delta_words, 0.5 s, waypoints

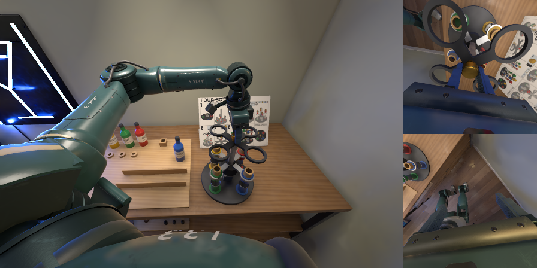R 381 137 19, 0 100 0, 87 0 -50, 110. L 128 318 365, 15 99 -2, 4 2 100, 32. Base. Head 30 40. Camera 596, 0 64 77, 100 0 0

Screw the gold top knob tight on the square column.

R right 0 L left 1 near 2 tipaway 1 cw 59 tipright 1 close 8 B500500500 E500500
